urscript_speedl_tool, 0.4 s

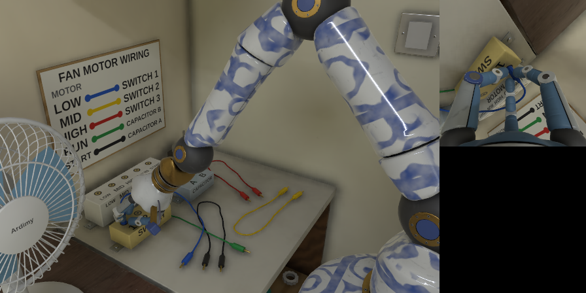R -206 520 703, -63 74 26, -71 -67 19, 12, tips 0 -17 145, 12 2 143, -12 1 143. Base. Camera 586, 0 45 89, 100 0 0

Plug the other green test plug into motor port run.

speedl(in_tool([-0.004, 0.034, -0.099, 0.01, 0.00, 0.00]), a=5)
rq_move(216)
set_thumb([0.000, -0.007, 0.002])
set_index([0.011, 0.013, 0.005])
set_middle([-0.009, 0.014, 0.005])
set_base([0.000, 0.000, 0.000])
